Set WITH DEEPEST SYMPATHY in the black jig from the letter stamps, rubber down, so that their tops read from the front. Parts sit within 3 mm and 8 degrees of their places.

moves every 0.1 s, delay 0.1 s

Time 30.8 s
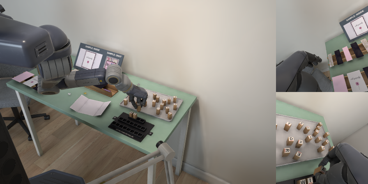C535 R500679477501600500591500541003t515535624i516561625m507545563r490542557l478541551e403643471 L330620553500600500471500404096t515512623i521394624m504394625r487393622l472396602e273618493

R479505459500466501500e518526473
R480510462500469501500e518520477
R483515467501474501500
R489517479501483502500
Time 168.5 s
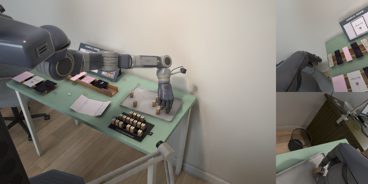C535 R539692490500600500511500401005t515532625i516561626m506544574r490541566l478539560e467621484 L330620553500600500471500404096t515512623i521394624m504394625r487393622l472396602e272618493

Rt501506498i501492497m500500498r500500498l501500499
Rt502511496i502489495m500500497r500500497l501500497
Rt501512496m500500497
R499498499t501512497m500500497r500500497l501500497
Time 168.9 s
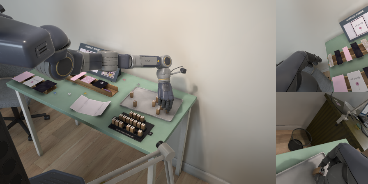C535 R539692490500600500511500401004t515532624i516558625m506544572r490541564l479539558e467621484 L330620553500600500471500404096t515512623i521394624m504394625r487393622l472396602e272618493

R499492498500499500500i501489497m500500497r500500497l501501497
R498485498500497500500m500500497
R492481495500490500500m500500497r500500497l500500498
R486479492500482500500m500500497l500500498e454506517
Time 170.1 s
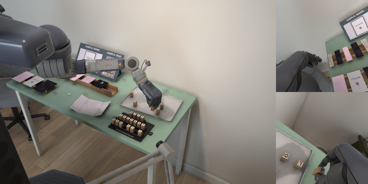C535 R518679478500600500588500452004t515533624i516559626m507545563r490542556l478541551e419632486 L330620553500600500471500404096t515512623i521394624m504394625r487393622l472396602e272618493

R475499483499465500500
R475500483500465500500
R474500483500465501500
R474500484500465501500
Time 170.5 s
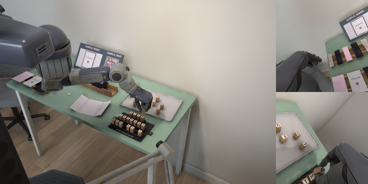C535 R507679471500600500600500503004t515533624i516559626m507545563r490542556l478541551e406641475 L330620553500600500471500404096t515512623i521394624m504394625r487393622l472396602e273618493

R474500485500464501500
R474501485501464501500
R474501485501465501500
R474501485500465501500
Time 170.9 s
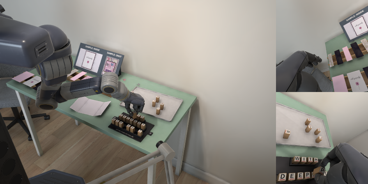C535 R496679464501600499585499553004t515533624i516559626m507545563r490542556l478541551e403653458 L330620553500600500471500404096t515512623i521394624m504394625r487393622l472396602e273618493

R476505486500468501500
R481510488501475502500
R487515493501484502500
R494517496500493502500
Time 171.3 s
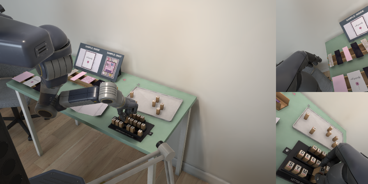C535 R487681459501600500556499583004t515533624i516559626m507545563r490542556l478541551e406657451 L330620553500600500471500404096t515512623i521394624m504394625r487393622l472396602e273618493

R498514499
R500507499500500501500
R500502499
hold
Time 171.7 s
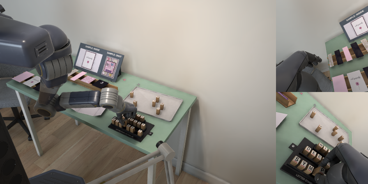C535 R486686458500600500553500585004t515533624i516559626m507545563r490542556l478541551e405656451 L330620553500600500471500404096t515512623i521394624m504394625r487393622l472396602e273618493

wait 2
R501502500500501500500
R502505500500502500500
R501506499500502500500
R500507499e498495511
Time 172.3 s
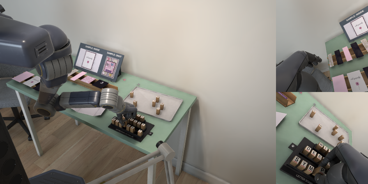C535 R486687459500600500554500584004t515533624i516559626m507545563r490542556l478541551e405656452 L330620553500600500471500404096t515512623i521394624m504394625r487393622l472396602e273618493

R500508499e500494513
R501509499t502512496r500501500e500495511
R501508499
R500506499
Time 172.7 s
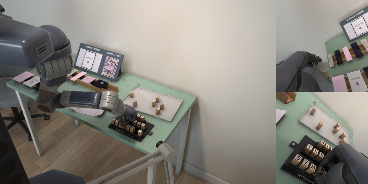C535 R486690459500600500555500584004t515533624i516559626m507545563r490542556l478541551e404654456 L330620553500600500471500404096t515512623i521394624m504394625r487393622l472396602e273618494

R500504499
hold
hold
hold
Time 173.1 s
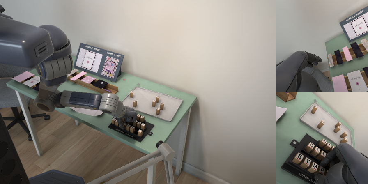C535 R486692459500600500555500584004t515533624i516559626m507545563r490543556l478541551e404653457 L330620553500600500471500404096t515512623i521394624m504394625r487393622l472396602e273618494

Re504494514
Re510487529
Re514483534
Re516481534
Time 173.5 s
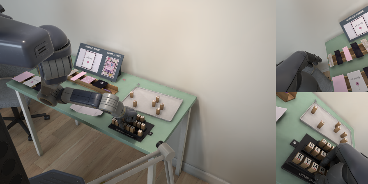C535 R486692459500600500555500584004t515533624i516559626m507545563r490543556l478541551e406651463 L330620553500600500471500404096t515512623i521394624m504394625r487393622l472396602e273618493

Re518479533
R501500499e521478531
Re523476530
Re525474528
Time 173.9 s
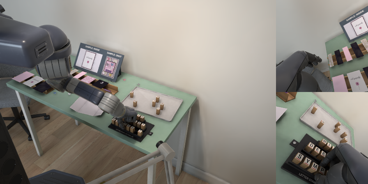C535 R486692459500600500555500584004t515533624i516559626m507545563r490543556l478541551e414642477 L330620553500600500471500404096t515512623i521394624m504394625r487393622l472396602e273618493

Re526473525
Re528472522
Re530470520
Re532470517
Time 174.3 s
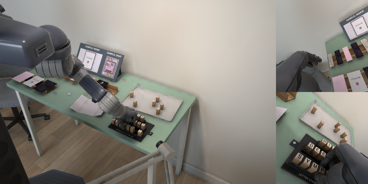C535 R486692459500600500555500584004t515533624i516559626m507545563r490543556l478541551e425630489 L330620553500600500471500404096t515512623i521394624m504394625r487393622l472396602e273618493

Re533469514
Re534468510
Re535468506
Re534469503
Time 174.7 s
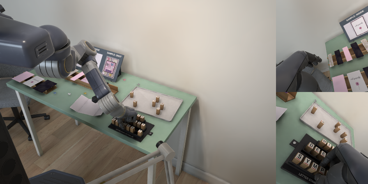C535 R486692459500600500555500584004t515533624i516559626m507545563r490543556l478541551e439617495 L330620553500600500471500404096t515512623i521394624m504394625r487393622l472396602e273618494

Rt502510497e535469499
R501500499t501505499i501495499e524479498
R501499499t500499500i500501500e504495500
Rt500499500i500502500
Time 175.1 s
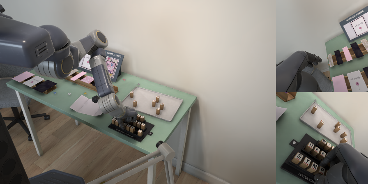C535 R486692459500600500555500584005t516532624i516559626m507545563r490543556l478541551e453605496 L330620553500600500471500404096t515512623i521394624m504394625r487393622l472396602e273618493

Rt500498500i500503500
Rt500497500i499503500
Rt500497500i499503500
Rt500499500i499503500m500499503r500499502l500499501
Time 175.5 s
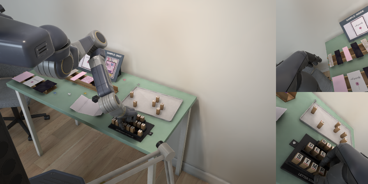C535 R486692459500600500555500584009t515529624i516563626m507545563r490543556l478541551e452606496 L330620553500600500471500404096t515512623i521394624m504394625r487393622l472396602e273618493

Rm500498504r500497504l500499503
Rm500499508r500498506l501497504
Rt500499500r500499504l501499506
R500495499l500500504
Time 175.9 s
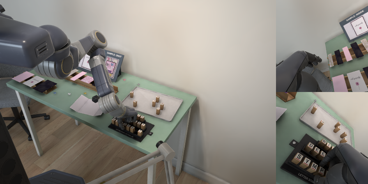C535 R486692459500600500555500584010t515529624i515565626m507543569r490540561l479539554e452606496 L330620553500600500471500404096t515512623i521394624m504394625r487393622l472396602e273618493

R500488499m500500502r500500502l500500502
R500481501500498500500m500500502l500500502
R500475505500495500500r500500502e493485503
R502478515501488500500m499500502r500500502e489486505
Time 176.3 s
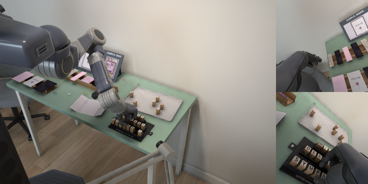C535 R486686459500600499553500585011t515528624i515565626m507543572r490540563l478539558e451603496 L330620553500600500471500404096t515512623i521394624m504394625r487393622l472396602e273618493

R503487525500479500500r500500502e485492504
R504495534500471500500e483498504
R505498539500467500500m500500501e483503503
R504499541500465500500e487505501
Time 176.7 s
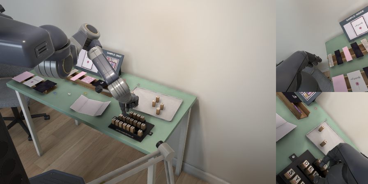C535 R487681472500600500521500598011t515528624i515565626m506543574r490540565l478539559e445599498 L330620553500600500471500404096t515512623i521394624m504394625r487393622l472396602e273618493

R504500541501465500500e490507501
R505500541501465500500r500500501e498502500
R505500541500465500500e501499500
R505499541500465500500e503504499
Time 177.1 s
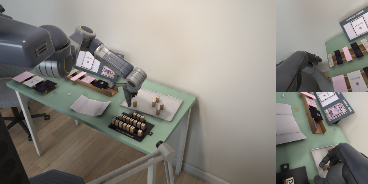C535 R489681490500600500468500595011t515528624i515565626m506543574r490540566l478539559e441601499 L330620553500600500471500404096t515512623i521394624m504394625r487393622l472396602e273618493

R505500541501465500500e506508498
R505501541501465500500e511509497
R504501541501466500500e514509496
R504502540501467500500e517509495
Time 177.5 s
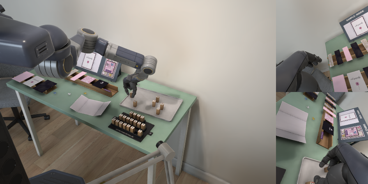C535 R491681508500600500424500565011t515528624i515565626m506543574r490540566l478539559e443604498 L330620553500600500471500404096t515512623i521394624m504394625r487393622l472396602e273618493

R504505538500469500500e522510493
R503507529500475500500e523508493
R502508518501484500500e517507493
R501506509502493500500
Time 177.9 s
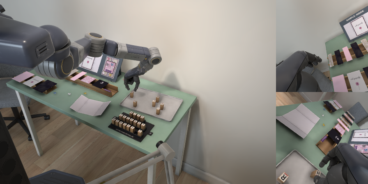C535 R492683523500600499404500528011t515528624i515565626m506543574r490540566l478539559e452607495 L330620553500600500471500404096t515512623i521394624m504394625r487393622l472396602e272618493

R500502503501498500500
hold
hold
R500501499
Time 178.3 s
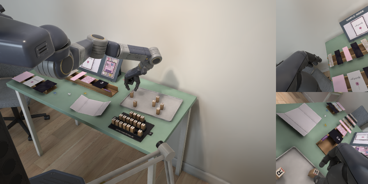C535 R492685524500600500403500525011t515528624i515565626m506543574r490540566l478539559e454609494 L330620553500600500471500404096t515512623i521394624m504394625r487393622l472396602e272618493

R499507499
R499514498
R500516498
R500514499
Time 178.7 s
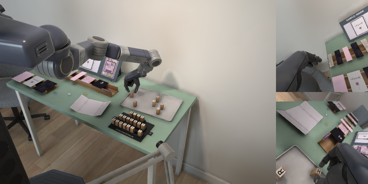C535 R492689524500600500403500525011t515528624i515565626m506543574r490540566l478539559e455611494 L330620553500600500471500404096t515512623i521394624m504394625r487393622l472396602e272618493

R500508499
hold
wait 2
Rt500505500i501493500
hold
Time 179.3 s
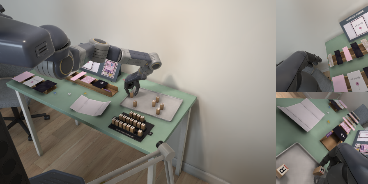C535 R492692524500600500403500525011t515528624i515565626m506543574r490540566l478539559e456613493 L330620553500600500471500404096t515512623i521394624m504394625r487393622l472396602e272618493

Ri501493499
Ri500495499
Rt500504499i500494498m500500499r500500499
Rt500509497i501491497m500500497r500500497l501500498
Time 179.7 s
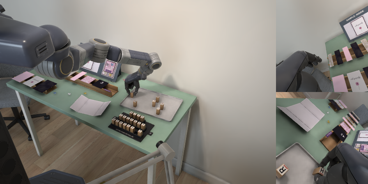C535 R492692524500600500403500525005t515531625i516559626m506543574r490540566l478539559e456613493 L330620553500600500471500404096t515512623i521394624m504394625r487393622l472396602e272618493

Rt501512496i502488496
Rm500500497r500500497l501501497
R500496499500501500500m500500497r500500497
R500488498m500500497l500500498
